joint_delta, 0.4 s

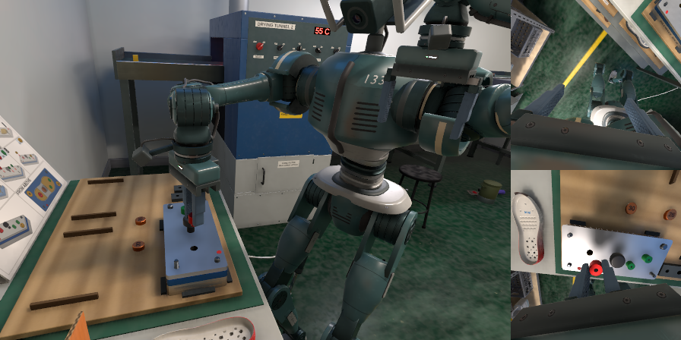R joints 81 20 -76 84 -100 100 -112, 501 -68 130, 0 -1 -100, -11 -99 1, 22. L joints 122 56 -69 136 -42 106 -89, 215 193 334, 0 0 -100, 0 -100 0, 110. Torso joints 386. Base. Camera 772 347 444, -66 -63 -40, -71 70 6

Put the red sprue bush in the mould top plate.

R476476480461472460490478 L500501500500500500499500 B500500500
